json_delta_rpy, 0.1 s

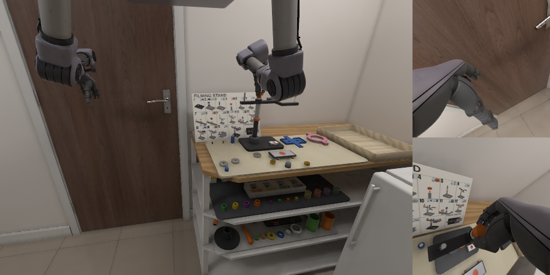R 454 -417 306, 0 0 -100, 69 -72 0, 29, tips 13 23 124, 22 67 125, 5 69 125, -12 43 56, -28 41 51. L 593 425 272, 0 0 -100, -100 0 0, 96, tips 15 12 123, 26 -105 124, 5 -106 125, -16 -106 122, -40 -102 103. Base. Camera -480 37 471, 91 -17 -38, -19 -98 1

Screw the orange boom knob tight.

{"right": {"rotation": {"roll": 0.1, "pitch": -0.2, "yaw": -0.4}, "grip": 0.15}}
